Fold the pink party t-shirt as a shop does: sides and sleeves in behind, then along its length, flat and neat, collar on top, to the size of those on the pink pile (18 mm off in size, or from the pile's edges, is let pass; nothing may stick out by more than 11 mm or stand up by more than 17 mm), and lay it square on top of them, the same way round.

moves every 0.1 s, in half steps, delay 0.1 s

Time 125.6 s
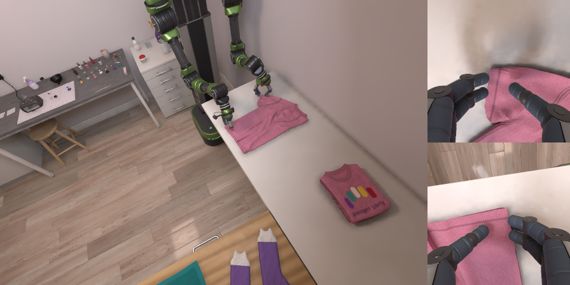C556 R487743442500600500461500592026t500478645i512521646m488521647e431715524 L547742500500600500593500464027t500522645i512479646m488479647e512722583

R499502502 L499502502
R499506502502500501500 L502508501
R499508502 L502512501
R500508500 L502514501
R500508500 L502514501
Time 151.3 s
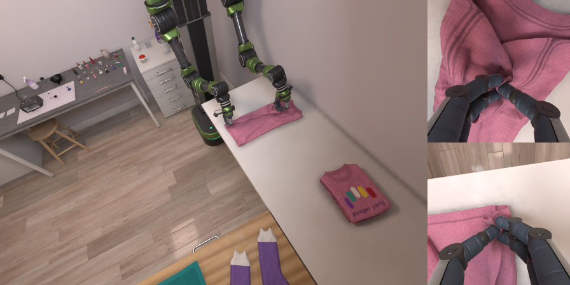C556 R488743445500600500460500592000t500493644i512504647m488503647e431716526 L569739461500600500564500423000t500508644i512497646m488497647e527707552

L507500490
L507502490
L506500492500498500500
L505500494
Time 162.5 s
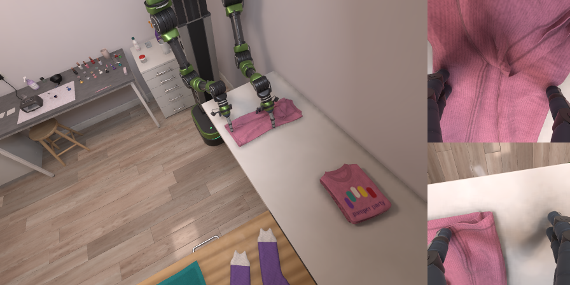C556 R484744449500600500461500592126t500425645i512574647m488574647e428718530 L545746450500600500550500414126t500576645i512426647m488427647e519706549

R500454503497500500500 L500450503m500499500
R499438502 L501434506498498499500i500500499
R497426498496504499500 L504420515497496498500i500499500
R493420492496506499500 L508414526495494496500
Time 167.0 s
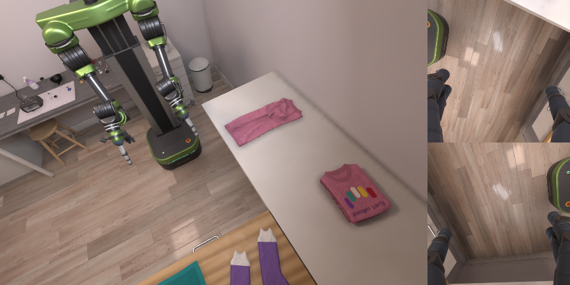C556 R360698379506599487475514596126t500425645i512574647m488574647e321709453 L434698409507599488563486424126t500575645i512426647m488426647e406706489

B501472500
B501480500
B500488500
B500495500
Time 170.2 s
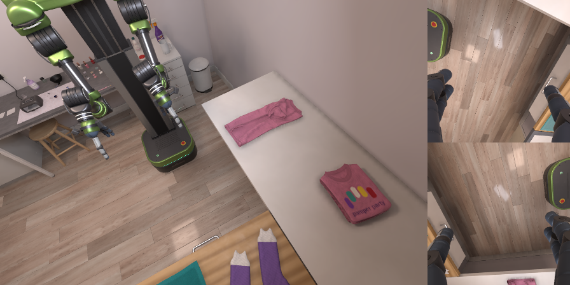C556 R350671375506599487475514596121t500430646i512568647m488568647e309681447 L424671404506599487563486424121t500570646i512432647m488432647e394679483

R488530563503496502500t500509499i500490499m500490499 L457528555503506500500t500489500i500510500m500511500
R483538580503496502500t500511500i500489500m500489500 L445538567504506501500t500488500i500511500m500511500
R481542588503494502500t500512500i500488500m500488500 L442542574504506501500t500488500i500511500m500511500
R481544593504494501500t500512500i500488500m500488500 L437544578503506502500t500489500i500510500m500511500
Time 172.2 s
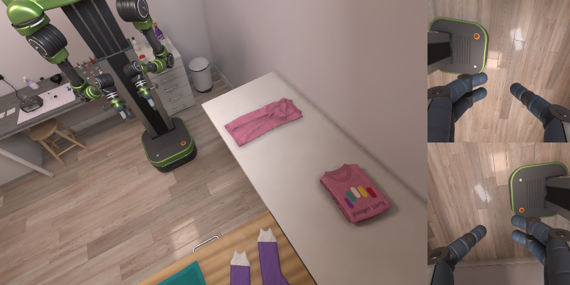C556 R335710451501600497460503591034t500474646i512525646m488525646e258693498 L373710468501600497547497412033t500525645i512476646m488476647e386693557

R484540578504496501500 L448540566506506502500
R488532563504496501500 L458532553
R490524547 L467524540502504501500
R494514528 L480514523
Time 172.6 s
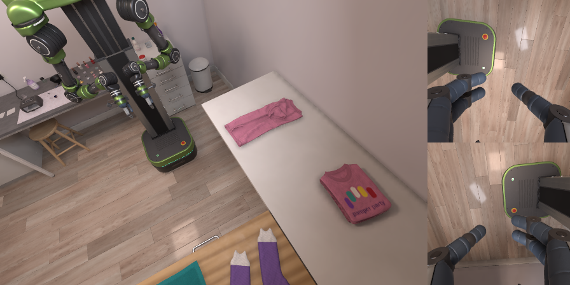C556 R333716463501600499458501591035t500474646i512525646m488525646e245689495 L365716478501600499544499410035t500526645i512475647m488474647e396690564

R496506515502500501500 L492506511
L498502503502500501500
L499500502
R500500500
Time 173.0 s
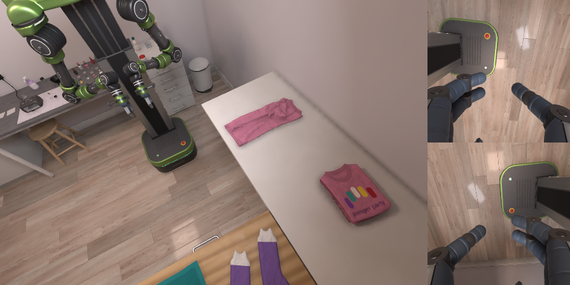C556 R332718466500600500457500590035t500474646i512525646m488525646e243688493 L362718481500600500543500410035t500526645i512475647m488474647e400689565

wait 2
R502500501
L501500498
hold
R500500500
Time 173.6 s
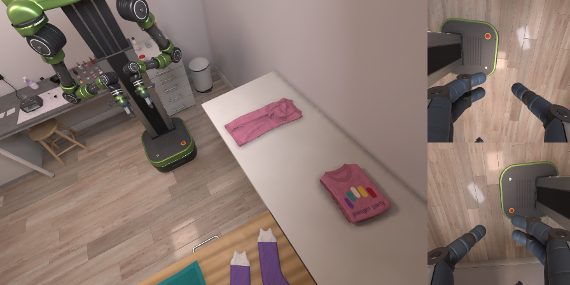C556 R332718466500600500457500590035t500474646i512525646m488525646e243688493 L362718481500600500543500410035t500526645i512475647m488474647e399689565

hold
hold
B501500502
B505498506
B510495513
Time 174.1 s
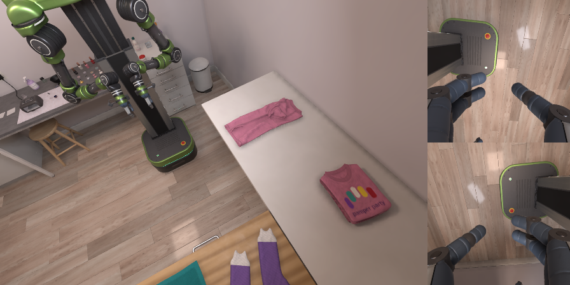C556 R332718466500600500457500590035t500474646i512525646m488525646e243688493 L363718480500600500543500410035t500526645i512475647m488474647e399689565

B516492520
B521489527
B526487533
B531485540
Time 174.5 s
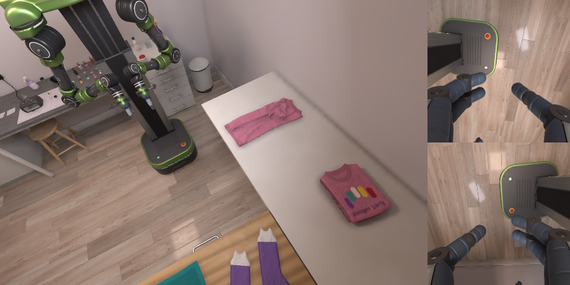C556 R336718460500600500452501588035t500474646i512525646m488525646e245688482 L365718476500600500548500412035t500526645i512475647m488474647e397689563

R501500498 B536483546
B541480551
B545479557
B549478562
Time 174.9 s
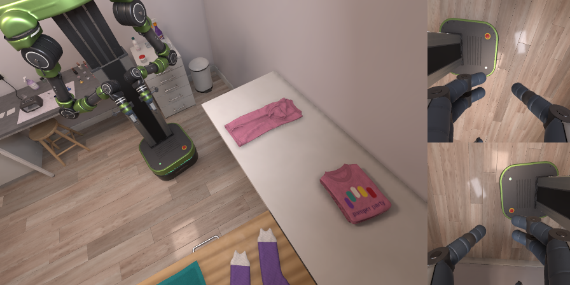C556 R344718448500600500443501582035t500474646i512525646m488525646e253689455 L371718468500600500558500418035t500526645i512475647m488474647e392689556

B553476567
B557474571
B559473575
B562473577
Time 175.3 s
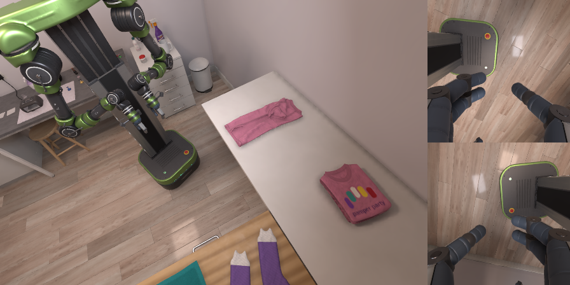C556 R362718428500600500426500567035t500474646i512525646m488525646e270689418 L385718452500600500574500433035t500526645i512475647m488474647e387689544

B564472580
B566472583
B567471584
B568470585
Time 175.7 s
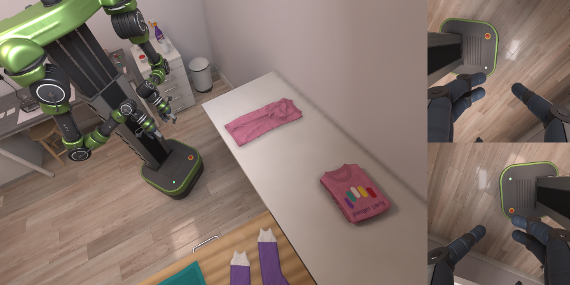C556 R384718412500600500414500551035t500474646i512525646m488525646e300689380 L401718441500600500586500450035t500526645i512475647m488474647e384689530

B568470586
B568471586
L500500503 B568471585
B567471583
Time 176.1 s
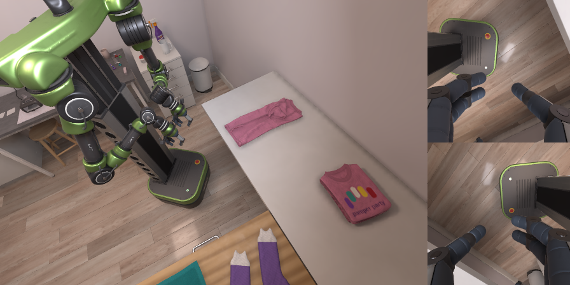C556 R418718399500600500403500524035t500474646i512525646m488525646e342689347 L426718431500600500597500476035t500526645i512475647m488474647e384689514

B565472581
B563472579
B561473577
B558474573
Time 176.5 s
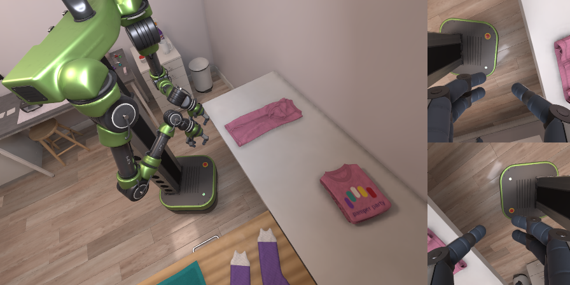C556 R450718396500600500400500500035t500474646i512525646m488525646e388689327 L450718430500600500600500501035t500526645i512475647m488474647e389689499

B554476569
B551477564
B547478560
B543480555
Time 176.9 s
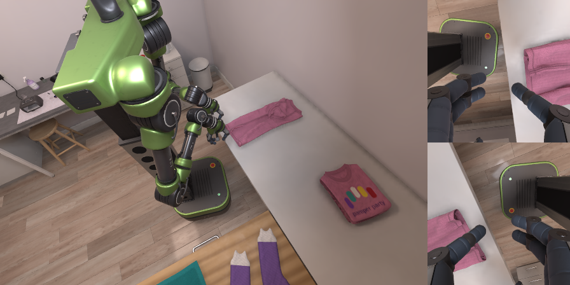C556 R474718399500600500402500481035t500474646i512525646m488525646e430689320 L467718432500600500598500519035t500526645i512475647m488474647e395689488

B538482549
B534484543
B529486537
B523488530
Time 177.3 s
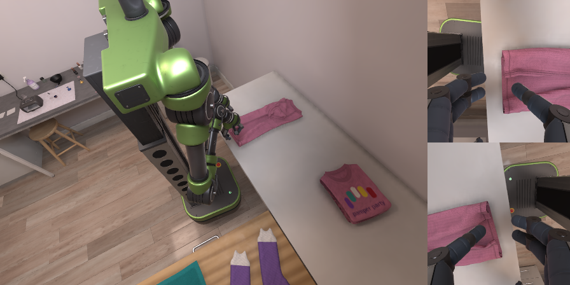C556 R495718406500600500407500464035t500474646i512525646m488525646e461689320 L483718437500600500593500536035t500526645i512475647m488474647e401689480

B518490523
B513493517
B508496510
hold
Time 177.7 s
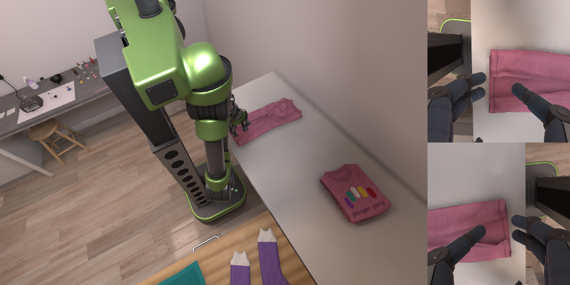C556 R503718410500600500409500458035t500474646i512525646m488525646e476689321 L489718440500600500591500542035t500526645i512475647m488474647e404689477

hold
hold
hold
hold
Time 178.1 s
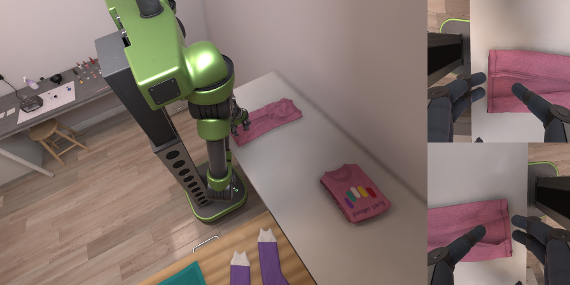C556 R504718410500600500410500457035t500474646i512525646m488525646e477689321 L489718441500600500590500543035t500526645i512475647m488474647e405689477

hold
R502508501 L502508501
R500516503 L500516503
R499530504 L498530506
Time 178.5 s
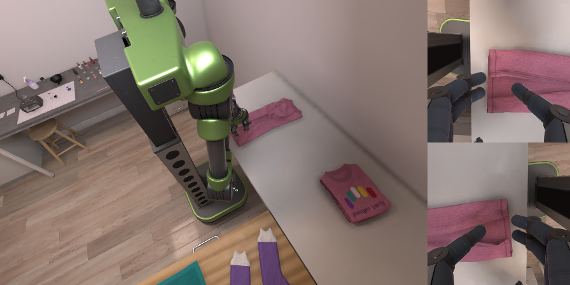C556 R504718410500600500410500457035t500474646i512525646m488525646e477689321 L490718440500600500590500543035t500526645i512475647m488474647e405689477

R500540507 L498540506
R501550508 L500550507
R503554510 L501554506
R502556507 L501558506
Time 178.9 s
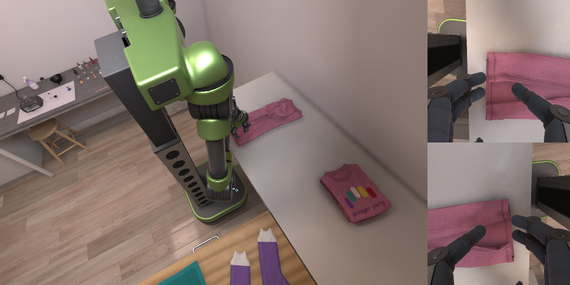C556 R504723411500600500410500457035t500474646i512525646m488525646e477688321 L489723441500600500590500543035t500526645i512475647m488474647e402688477

R501558506 L501560506
R502558504500498500500 L499560504
R500558503 L499558504
R502554501 L499556502
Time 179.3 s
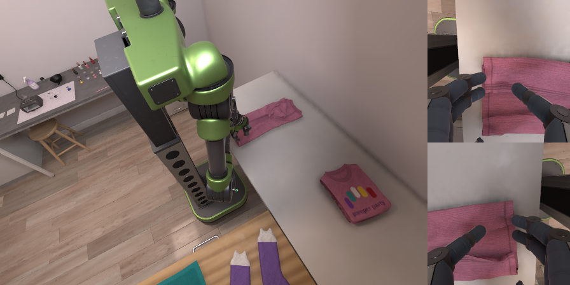C556 R505735413500600500410500457035t500474646i512525646m488525646e477688320 L490735443500600500590500543035t500526645i512475647m488474647e400687478

R500550500 L500550500
R500540500 L500540500
R500530500 L500530500
R498518499 L498518499
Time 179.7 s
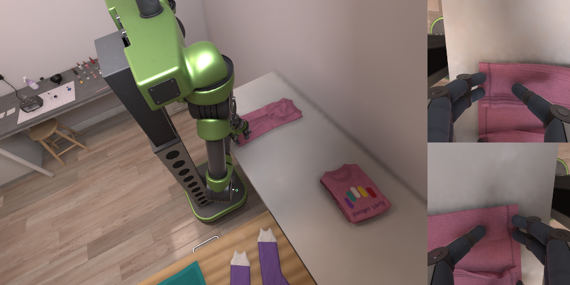C556 R505743413500600500410500456035t500474646i512525646m488525646e477688320 L490743443500600500590500543035t500526645i512475647m488474647e399687478

R498508499 L498508499
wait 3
R500502500i500501501 Li500499500
L500502500
Rt500499500m500501501
R500504500 L500504500t500501500
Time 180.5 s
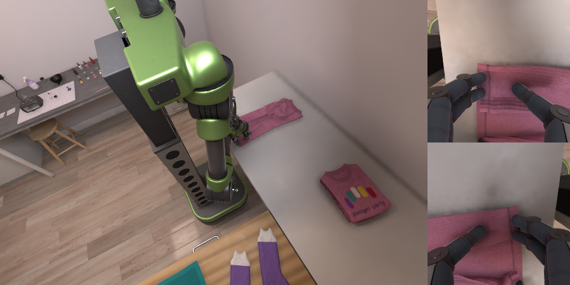C556 R505746413500600500410500456035t500473646i512525646m488526647e477688320 L490746443500600500590500543035t500527645i512475646m488475646e399687478

Rt500499499 Lt500501501
Rm500501500 Li500498501
L500504500m500499501
Rt500499500i500502501
hold
Lm500498500
Rt500499501 Lt500501500
hold
Rt500500501
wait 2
Lm500499501
Li500497501
R498504499500500503500i500502501 L500504500499500502500
R500504500499500504500 L500504500499500504500
hold
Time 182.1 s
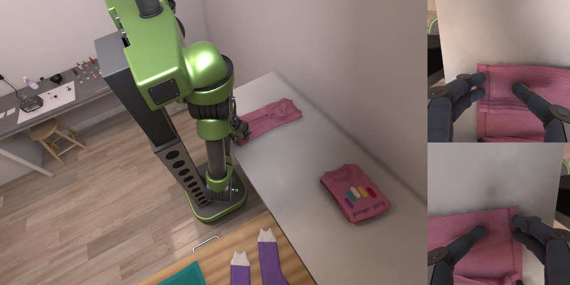C556 R505746413500600500410500456035t500473646i512526647m488526647e477688320 L490746443500600500590500543035t500527646i512474647m488474647e399687478

R500502500i500502501 Li500498500
R498502499499500502500 L500504500499500502500i500498500
R498504499i500502500
hold
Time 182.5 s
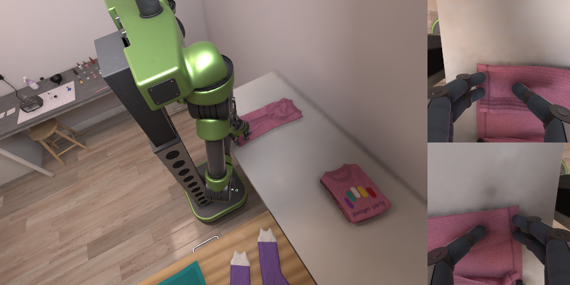C556 R505746413498600500410498456036t500473646i512526647m488526647e476688321 L490746443498600499590502543036t500527646i512474647m488474647e400687477

hold
Lt500502500
hold
Ri500500501 Li500499500
Rt500499500i500499500m500500499
Rt500504500i500496500m500496500 Lt500497500i500503500m500504500
Rt500505500i500494500m500495500 Lt500496500i500504500m500505500
Li500505500m500506500
Rt500505500i500495500m500495500 Lt500496500i500505500m500506500
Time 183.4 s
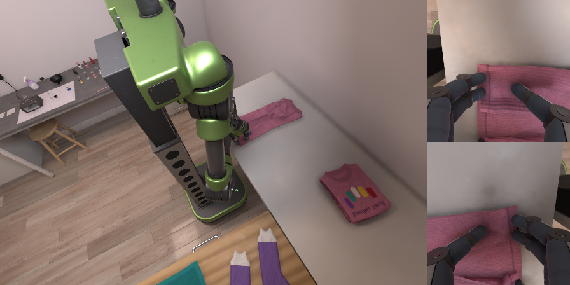C556 R505746413498600499410498456032t500475646i512525647m488524646e476688321 L490746443498600499590502543033t500525645i512475646m488476647e399687477

Rt500505500i500494500m500495500 Lt500496500i500504500m500505500
R500504497t500505500i500494500m500495500 Lt500496500i500504500m500505500
Rt500505500i500494500m500495500 Lt500496500i500504500m500505500
Rt500505500i500494500m500495500 L500506500t500496500i500504500m500505500
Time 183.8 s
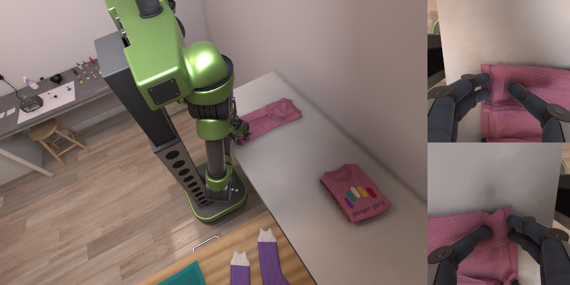C556 R505746413498600499410498456023t500480646i512520647m488519647e476688321 L490746443498600499590502543024t500522645i512480646m488481647e399687477

Rt500505500i500494500m500495500 Lt500496500i500504500m500505500
Rt500505500i500494500m500495500 L500504500t500496500i500504500m500505500
Rt500506500i500494500m500495500 Li500504500m500505500
R500506500t500501500i500493500m500495500 Lt500496500i500504500m500505500
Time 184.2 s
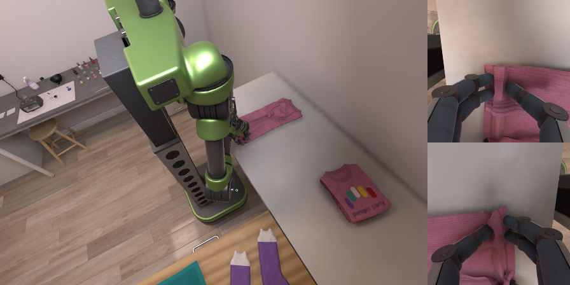C556 R505746413498600500410498456012t500484646i512514647m488514647e476688321 L490746443498600499590502543014t500517645i512485646m488487647e400687477

Ri500493499m500494499 Li500504500m500505500
R498504499i500492499m500493499 Lt500496500i500504500m500505500
Ri500497499 Lt500496500i500504500m500506500
Rm500494500 Lt500499500i500505500m500506499
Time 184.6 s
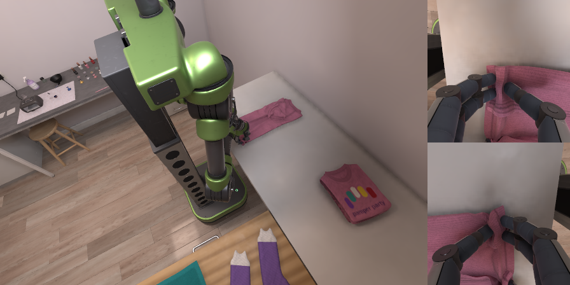C556 R505746413498600499410498456008t500484646i512510648m488510647e476688321 L490746443498600499590502543008t500515645i512488646m488491647e400687477

Rm500494500 L499506502t500500499i500505500m500502499
Rm500493499 Li500506500
Rt500502499m500495499 L499504502i500506499
Rt500515494i500488495m500488494 Lt500500501i500506499
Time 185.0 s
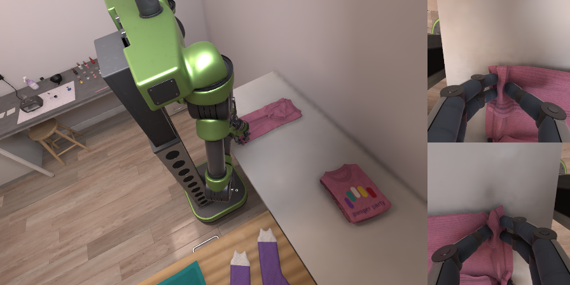C556 R505746413498600500410498456007t500484646i512509647m488507648e476688321 L490746443498600499590502543007t500516645i512491647m488492647e399687477

Rt500527486i500479489m500480488 Lt500500501i500506499
Rt500534479i500472484m500473483 Li500506500
Rt500532480i500473485m500474484 L500506500t500498499i500502499
Rt500531481 Lt500485493i500511494m500511495
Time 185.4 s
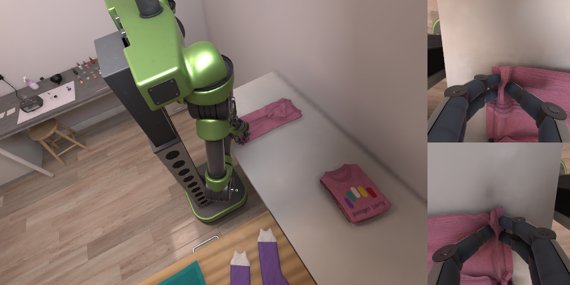C556 R505746413498600499410498456002t500487645i512508647m488505647e476688321 L490746443498600499590502543007t500517646i512494647m488492647e399687477

R501504498 L500506500t500473486i500520488m500520490
L500504500t500466480i500526484m500526485
Lt500468481
hold
L500504500
hold
R500504500
hold
